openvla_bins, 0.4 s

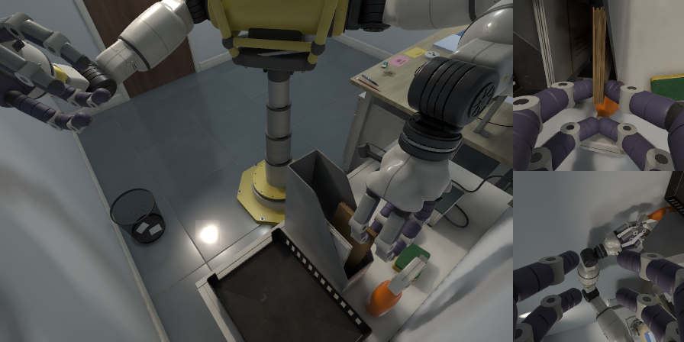R -301 -135 452, 94 31 -13, -3 46 89, 50, tips 29 -38 234, 29 38 235, -29 38 235, -29 -37 235. L 275 155 597, -4 81 58, 83 -30 47, 8, tips 29 18 233, 29 -15 234, -29 -9 233, -29 10 233. Camera 796, -6 -65 -76

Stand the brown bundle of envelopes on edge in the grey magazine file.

128 128 128 128 128 128 63 128 128 128 128 128 128 128 128 128 128 128 128 128 130 130 128 128 128 0 128 128 128 128 128 128 128 128 128 128 128 128
